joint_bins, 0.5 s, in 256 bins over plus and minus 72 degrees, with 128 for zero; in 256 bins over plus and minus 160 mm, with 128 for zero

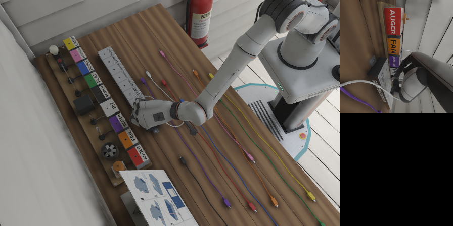R joints -16 46 99 87 -57 -86, 772 -12 62, 21 -81 -56, 98 20 8, 0, tips 24 52 154, 27 79 157, 9 64 88, -15 61 79, -31 59 72. Torso joints 582. Base. Camera 843 574 1119, -15 -44 -89, -94 34 0

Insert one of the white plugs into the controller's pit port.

128 130 128 125 127 131 0 129 132 125 129 123 125 128 128 128 128 128 128 128 128 128 128 128 128 128
